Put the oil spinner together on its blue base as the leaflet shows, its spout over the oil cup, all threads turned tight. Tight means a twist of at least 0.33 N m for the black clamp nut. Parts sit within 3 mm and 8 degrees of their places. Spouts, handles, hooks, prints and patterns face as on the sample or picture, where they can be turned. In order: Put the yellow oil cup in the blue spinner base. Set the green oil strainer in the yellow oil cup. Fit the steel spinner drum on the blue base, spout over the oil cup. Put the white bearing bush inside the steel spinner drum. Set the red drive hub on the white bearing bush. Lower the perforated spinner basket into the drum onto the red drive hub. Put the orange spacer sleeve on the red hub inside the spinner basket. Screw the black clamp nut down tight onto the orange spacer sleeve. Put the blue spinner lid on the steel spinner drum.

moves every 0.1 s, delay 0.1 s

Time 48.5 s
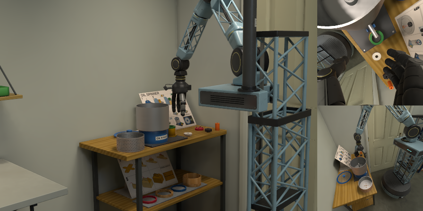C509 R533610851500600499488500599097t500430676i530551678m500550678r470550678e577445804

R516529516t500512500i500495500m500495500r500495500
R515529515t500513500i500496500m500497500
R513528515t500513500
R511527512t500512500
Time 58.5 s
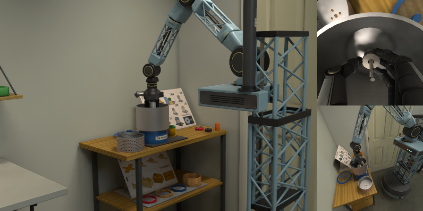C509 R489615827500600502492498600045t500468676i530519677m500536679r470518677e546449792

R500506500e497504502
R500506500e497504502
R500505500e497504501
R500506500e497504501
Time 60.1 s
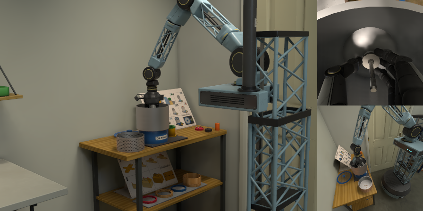C509 R489619827500600503492497600045t500467676i530519676m500536678r470518677e544451793

hold
R500502500
R500504500t500523493i500491497m500479495r500493497
R500506500t500527491i500488496m500477494r500490496
R500509500t500528491m500476494
R500511500t500528490
R500513500m500476494
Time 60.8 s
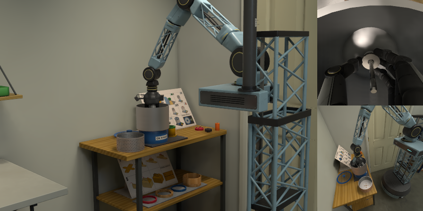C509 R489619827500600503492497600044t500468676i530517676m500535678r470516676e543452793

R500513500t500530489i500490497m500480496
R500514500
R500514500
hold
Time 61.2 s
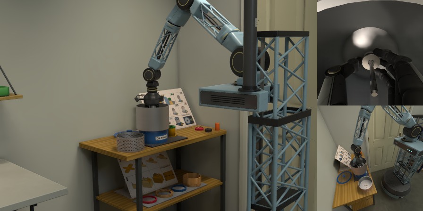C509 R489620827500600503492497600044t500468675i530517676m500536678r470516675e543452793

hold
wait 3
R500510501
R500506501
R501503501
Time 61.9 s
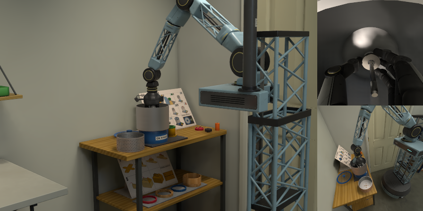C509 R489620827500600503492497600044t500468675i530517676m500536678r470516676e543452793

R501500501
hold
hold
Rt500501500i500509500m500508500r500509500
Rt500499500i500507498m500514500r500507498
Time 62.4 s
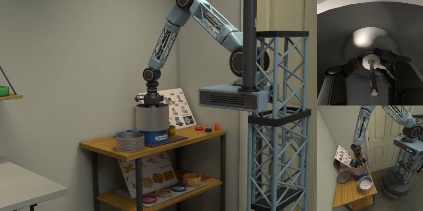C509 R489620827500600503492497600045t500469675i530518676m500537679r470518676e543452793

Rt500501500i500507498m500515501r500507498
R500500501t500501500i500507498m500515500r500507498
R500500501t500501500i500511500m500504500r500510500
Ri500507501m500498499r500508501
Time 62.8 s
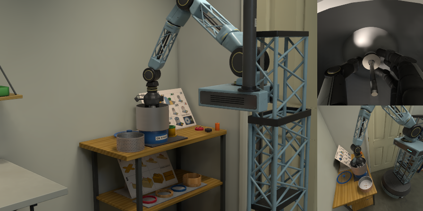C509 R489620827500600502492498600062t500467676i530528674m500553679r470527674e543452793

Ri500504502r500504502
hold
Ri500499501m500498500
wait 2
R500500499498500499500
R501499497495500499500
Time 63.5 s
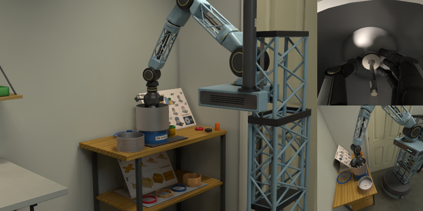C509 R489620827500600502492498600058t500467676i530531676m500548678r470531676e544452793

R501495498
R501489498
R499479498i500500501r500499501
R500469499
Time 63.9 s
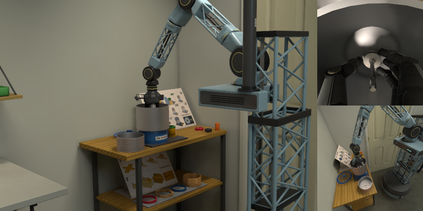C509 R490617826501600498492502600057t500468676i530531676m500548678r470531676e547450794

R501460501r500500502
R500455500i500499501e522475488
R500453499r500500501e522476487
R501453501
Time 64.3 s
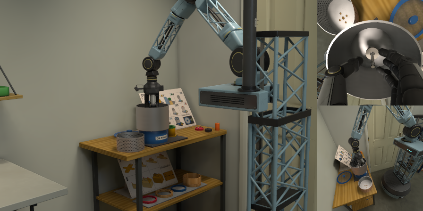C509 R489600826501600498492502600057t500468676i530531678m500548678r470531678e555440788

R506457506
R512464512
R524475525
R534484537
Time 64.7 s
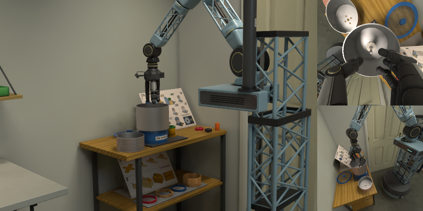C509 R493583829501600498492502600057t500468676i530530678m500548678r470531678e563432784

R541497544
R543508545e523509523
R543517545
R542521545500501500500
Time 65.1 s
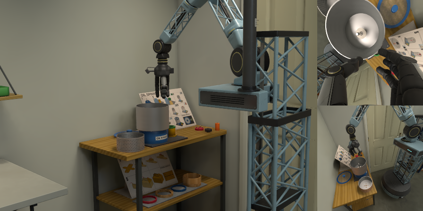C509 R509583847501600498492502600057t500468676i530530678m500548678r470531678e573435792

R541523544
R541525543501501500500
R541527542501501500500
R540528542501502500500e518524528
